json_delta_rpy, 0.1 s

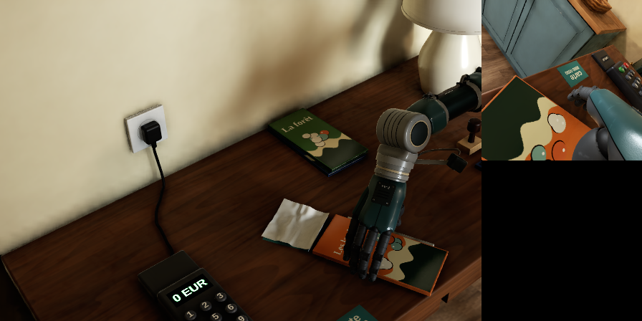R 487 -151 920, -1 1 -100, 36 93 0, 96, tips 15 -28 114, 21 121 115, 4 122 116, -13 122 112, -29 118 91. Camera 579 653 1758, 15 -77 -62, -99 -15 -6

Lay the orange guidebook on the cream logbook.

{"arm": {"position": {"x": 0.0, "y": 0.0, "z": 7.7}}}
